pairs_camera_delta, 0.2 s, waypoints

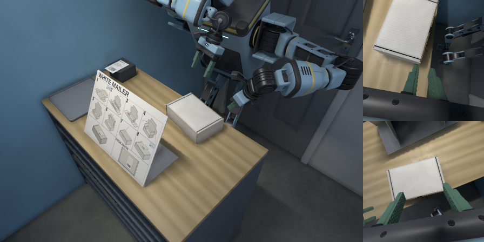R 80 -217 1047, -36 81 46, -56 -59 58, 76. L 210 -62 1011, -33 35 88, 75 -47 46, 20. Base. Camera 836, -2 -71 -71

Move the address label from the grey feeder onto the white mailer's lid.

R: position x=+0 y=+1 z=+0 | L: position x=+0 y=+0 z=+0 | base forward=+4 left=-8 turn_left=-5.5
